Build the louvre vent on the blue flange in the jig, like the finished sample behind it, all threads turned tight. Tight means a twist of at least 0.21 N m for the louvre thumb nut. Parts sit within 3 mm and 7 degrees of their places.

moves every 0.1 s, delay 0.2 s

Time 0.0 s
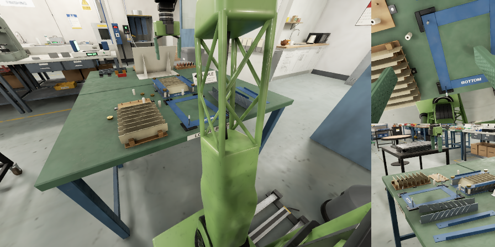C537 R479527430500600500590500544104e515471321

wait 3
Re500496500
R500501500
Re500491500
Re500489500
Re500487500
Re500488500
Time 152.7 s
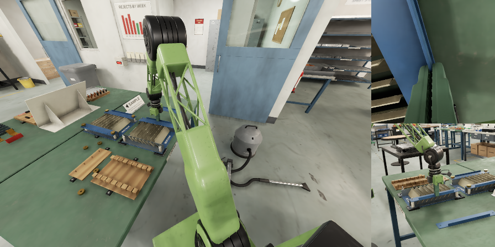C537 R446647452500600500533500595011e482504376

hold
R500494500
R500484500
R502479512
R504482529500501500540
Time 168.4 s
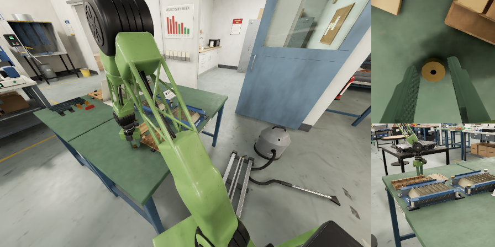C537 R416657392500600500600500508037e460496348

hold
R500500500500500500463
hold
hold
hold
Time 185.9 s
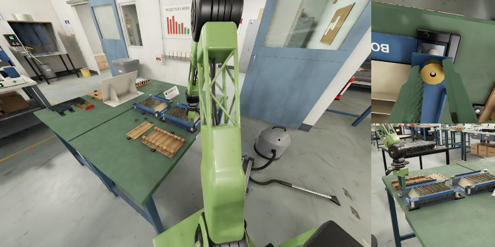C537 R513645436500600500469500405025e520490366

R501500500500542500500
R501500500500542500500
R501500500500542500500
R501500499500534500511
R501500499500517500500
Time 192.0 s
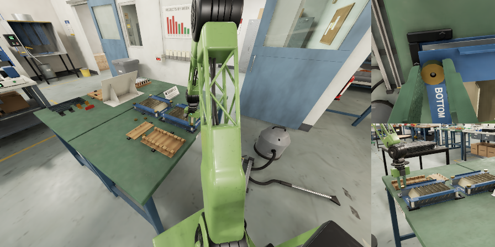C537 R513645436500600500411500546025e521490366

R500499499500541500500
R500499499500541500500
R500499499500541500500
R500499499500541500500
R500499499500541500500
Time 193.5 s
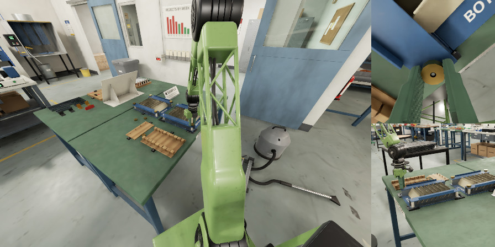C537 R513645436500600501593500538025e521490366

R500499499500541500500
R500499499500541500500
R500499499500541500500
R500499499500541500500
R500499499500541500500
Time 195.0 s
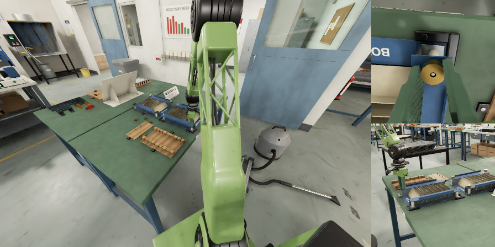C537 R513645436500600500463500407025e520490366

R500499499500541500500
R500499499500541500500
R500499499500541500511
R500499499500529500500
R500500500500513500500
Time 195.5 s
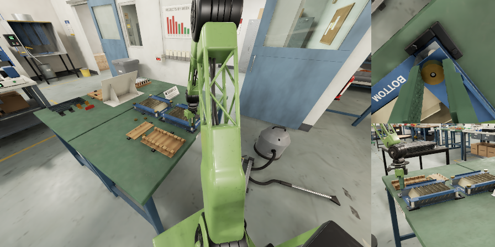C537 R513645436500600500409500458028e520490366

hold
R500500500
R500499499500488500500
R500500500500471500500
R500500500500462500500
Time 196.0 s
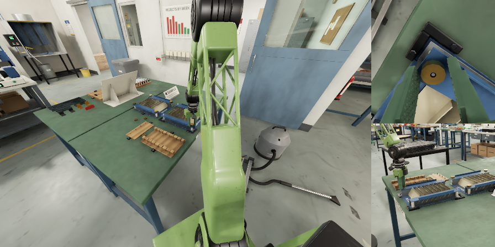C537 R513645436500600500406500467036e520490366

R500500500500460500500
R500499500500460500500
R500500500500460500500
R500500500500460500500
R500500500500459500500
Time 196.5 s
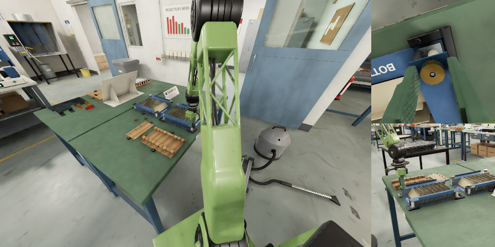C537 R513645436500600500450500413036e520490366

R500500500500459500500
R500500500500460500500
R500500500500460500500
R500500500500460500500
R500500500500460500500
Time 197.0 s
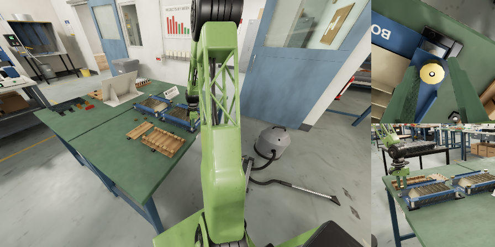C537 R513645436501600500523500403036e520490366

R500500500500460500500
R500500500500460500500
R500500500499460500500
R500500500499459500500
R500500500500459500500
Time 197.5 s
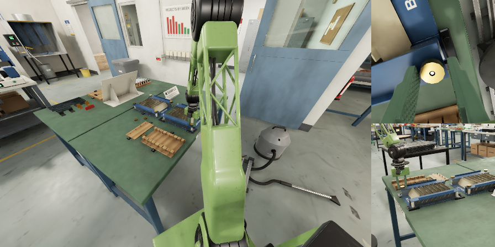C537 R513645436500600501583500445036e520489366

R500500500500460500500
R500500500500460500500
R500500500500460500500
R500500500500460500500
R500500500500460500500
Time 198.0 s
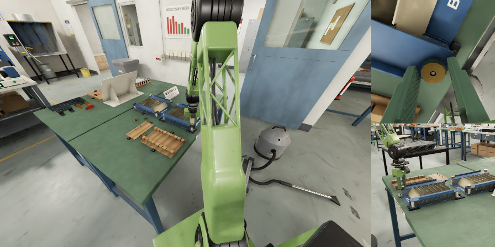C537 R513645436500600500597500525036e520489366

R500500500500460500500
R500500500500460500500
R500500500500459500500
R500500500500459500500
R500500500500460500500
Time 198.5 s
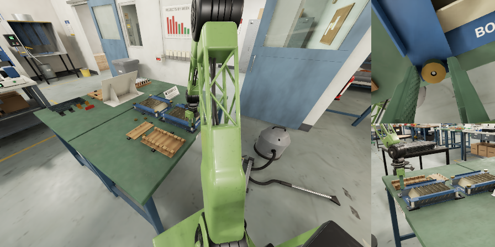C537 R513645436500600500553500585036e521490366

R500500500500460500500
R500500500500460500500
R500500500500460500500
R500500500500460500500
R500500500500460500500
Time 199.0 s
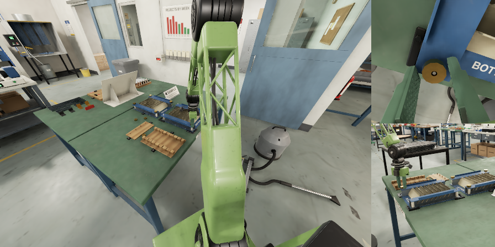C537 R513645436500600500481500598036e521490366

R500500500500460500500
R500500500500459500500
R500500500500459500500
R500500500500460500500
R500500500500466500464
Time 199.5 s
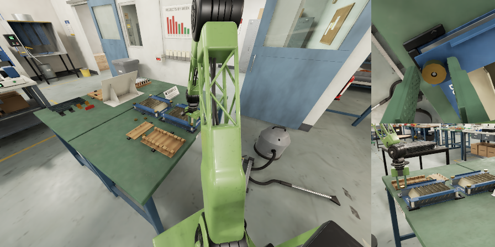C537 R513645436500600500419500558036e521490366

R500500500500482500500
R500500500500495500500
R500500500
hold
hold
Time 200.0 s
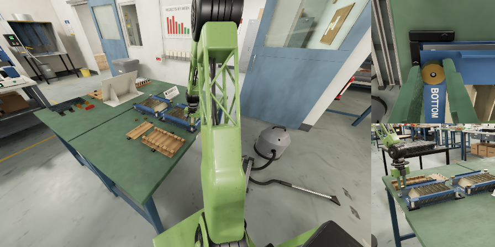C537 R513645436500600500405500530025e521490366

hold
hold
R500500500500517500500
R500500500500533500500
R500500500500540500500
R500500500500540500500
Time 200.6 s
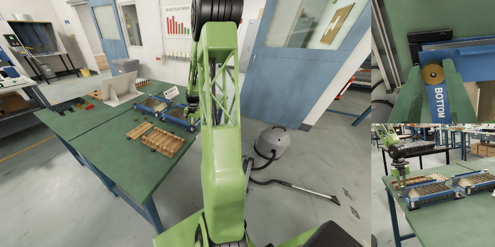C537 R513645436500600500411500546025e521490366

R500500500500540500500
R500500500500541500500
R500500499500541500500
R501500499500540500500
R501500499500540500500
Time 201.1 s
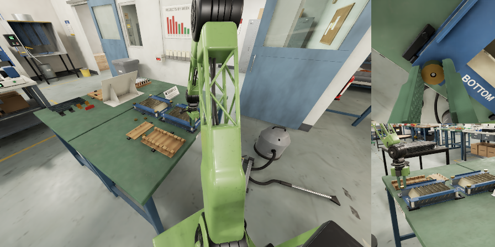C537 R513645436500600500467500594025e520490366

R501500499500540500500
R500500499500540500500
R501500499500541500500
R501500499500541500500
R501500499500540500500
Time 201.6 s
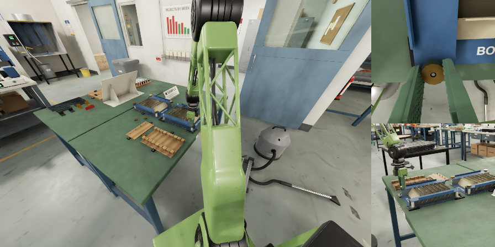C537 R513645436500600500540500592025e520490366

R500500499500540500500
R500500499500540500500
R500500498500540500500
R500500498500541500500
R500500498500541500500
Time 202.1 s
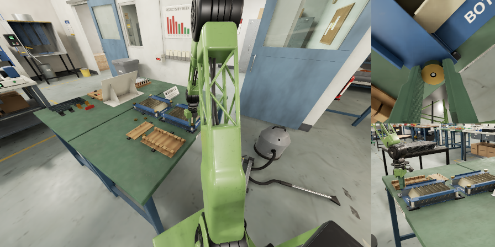C537 R513645436500600500595500532025e520490366

R500500498500540500500
R500500498500540500500
R500500498500540500500
R500500498500540500500
R500500498500541500500
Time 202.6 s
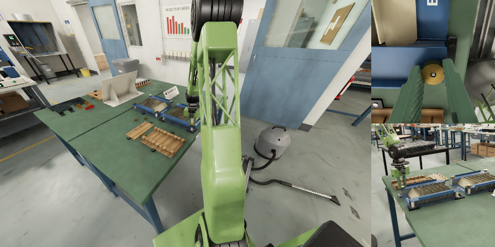C537 R513645436500600500591500458025e520490366

R500500498500541500500
R499500499500540500500
R499500499500540500500
R499500499500540500500
R499500499500540500500
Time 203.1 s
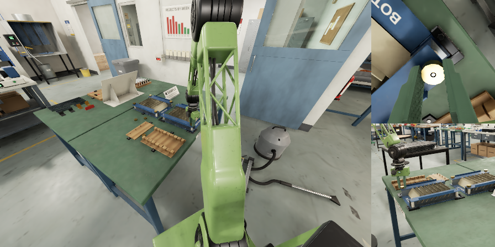C537 R513645436500600500544500410025e520490366

R499500499500540500500
R499500499500541500500
R499500499500541500500
R499500499500540500500
R499500499500540500500
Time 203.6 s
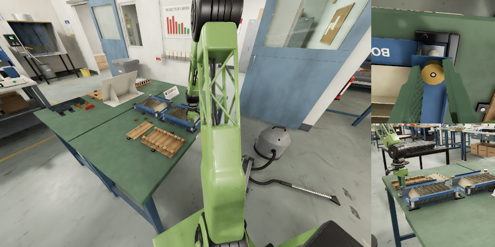C537 R513645436500600500463500407025e520490366

R499500499500540500500
R499500500500540500500
R499500500500540500511
R499500500500530500500
R499500500500514500500
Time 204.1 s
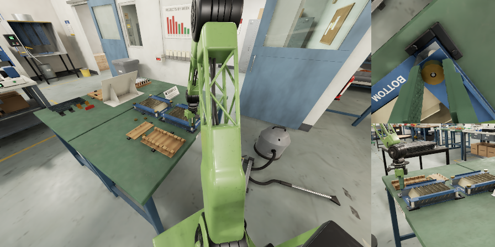C537 R513645436500600500413500450025e520490366

R500500500
hold
R500500500500489500500
R500500500500473500500
R500501500500463500500
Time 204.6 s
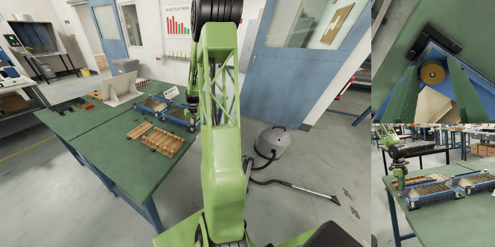C537 R513645436500600500406500467036e520490366

R500501500500460500500
R500500500500460500500
R500499500500460500500
R500500500500460500500
R500500500500459500500
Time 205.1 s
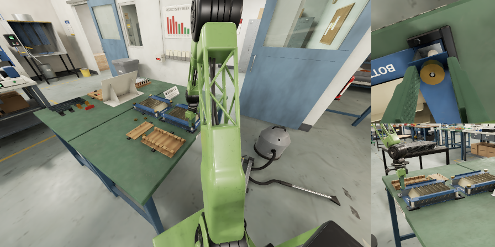C537 R513645436500600500455500411036e520490366

R500500500500459500500
R500500500500460500500
R500500500500460500500
R501500500500460500500
R500500500500460500500
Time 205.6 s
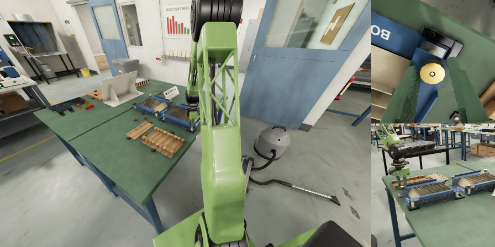C537 R513645436500600500522500402036e520490366

R500500500500460500500
R500500500500460500500
R500500500500460500500
R500500500500459500500
R500500500500459500500
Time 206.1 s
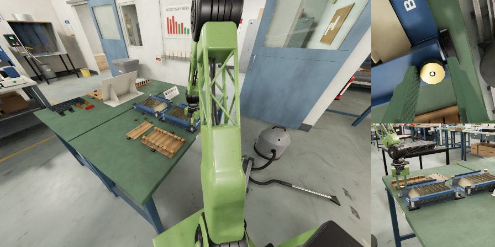C537 R513645436500600500583500444036e520490366

R500500500500460500500
R500500500500460500500
R500500500500460500500
R500500500500460500500
R500500500500460500500
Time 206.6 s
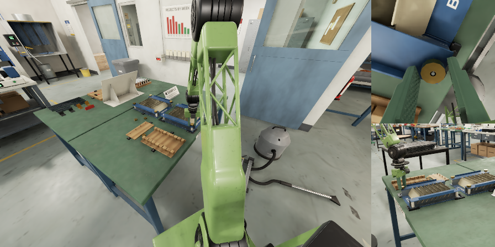C537 R513645436500600501599500516036e520490366

R500500500500460500500
R500500500500460500500
R500500500500459500500
R500500500500459500500
R500500500500460500500
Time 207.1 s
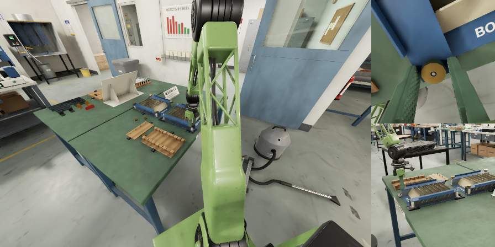C537 R513645436499600500555500584036e521490366

R500500500500460499500
R500500500500460499500
R499501500500460500500
R500500500500460500500
R500500500500460500500
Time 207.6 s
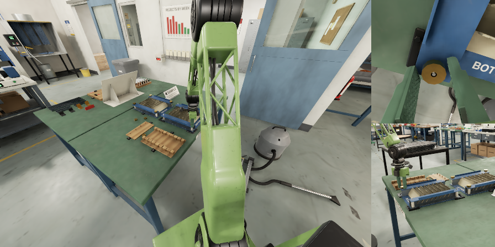C537 R513645436500600500490500600036e520490366

R500500500500459500500
R500500500500459500500
R500500500500460500500
R500500500500460500500
R500500500500465500464
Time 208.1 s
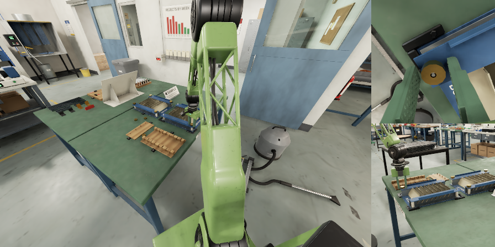C537 R513645436500600500420500560036e520490366

R500500500500480500500
hold
R500500500
hold
hold
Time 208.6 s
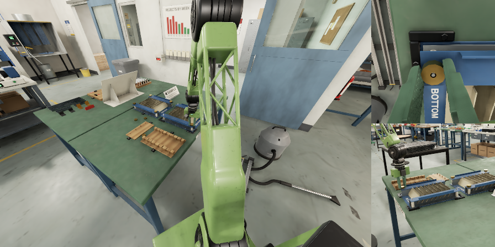C537 R513645436500600500405500530025e520490366

hold
hold
R500500500500506500500
R500500500500512500500
R500500500500518500500
R500500500500524500500
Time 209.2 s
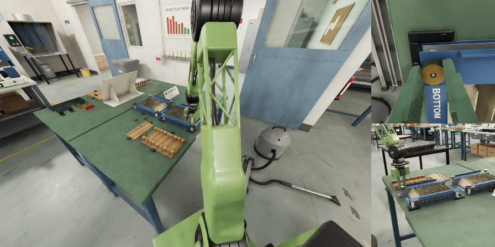C537 R513645436500600500408500539025e520490366

R500500500500530500500
R500500500500535500500
R500500500500537500500
R501500500500537500500
R501500500500537500500
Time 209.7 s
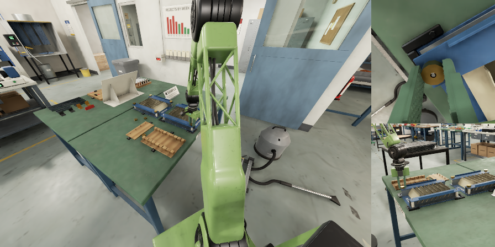C537 R513645436500600500438500578025e520490366

R501500500500537500500
R501500499500537500500
R501500499500538500500
R501500499500538500500
R501500499500537500500
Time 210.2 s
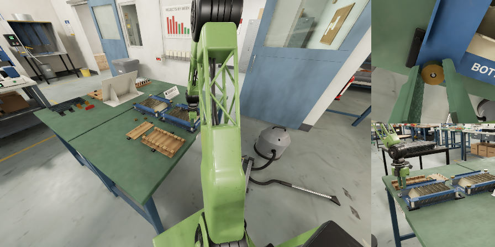C537 R513645436500600500510500600025e520490366

R501500499500537500500
R501500499500537500500
R501500499500537500500
R501500499500537500500
R501500499500537500500
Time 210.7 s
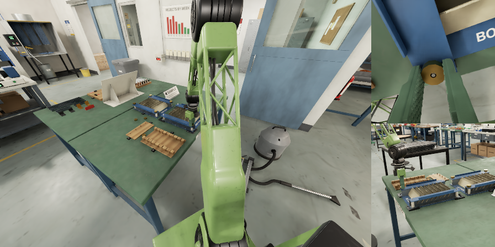C537 R513645436500600500566500575025e520490366

R501500498500537500500
R500500498500532500500
R500500498500526500500
R500500498500523500500
R500500498500523500500
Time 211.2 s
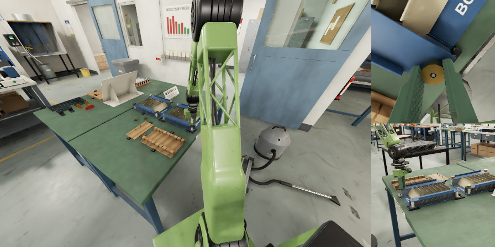C537 R513645436500600500599500516025e520490366

R500500498500523500500
R500500498500522500500
R500500498500522500500
R500500498500523500500
R500500498500523500500
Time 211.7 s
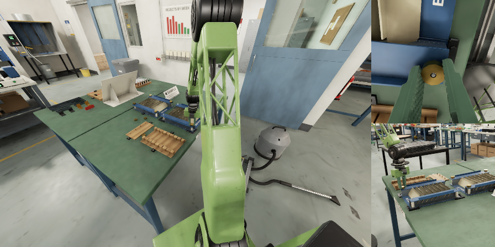C537 R513645436500600500598500478025e521490366

R500500498500523500500
R500500498500523500500
R500500498500523500500
R499500498499523500500
R499500498499523500500
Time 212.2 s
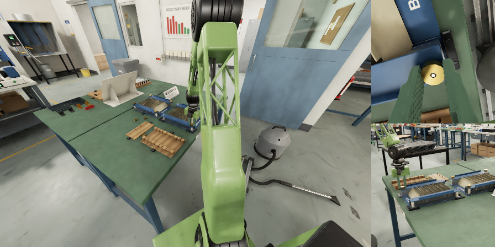C537 R513645436500600501577501436025e521490366

R499500499500518500500
R500500499500512500500
R500500500500498500500
hold
hold
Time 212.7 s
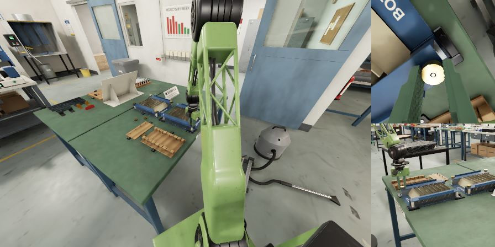C537 R513645436500600501560500420025e520490366

hold
hold
R500500500500505500500
R500500500500511500500
R500500500500516500500
R500500500500516500500
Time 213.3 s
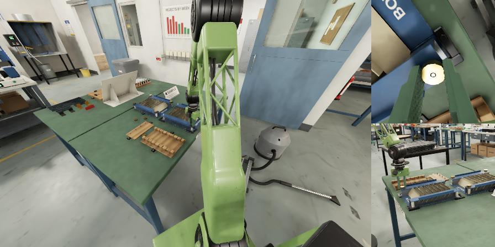C537 R513645436500600500557500418025e520490366

R500500500500511500500
hold
hold
R500500500500502500513
hold
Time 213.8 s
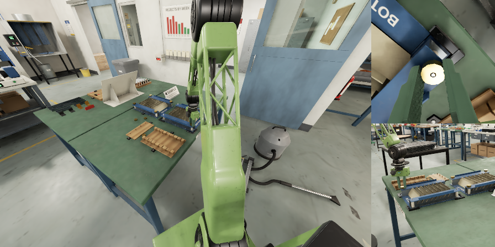C537 R513645436500600500545500411025e520490366

hold
hold
R500499500
R500492500
R497484499500498500500
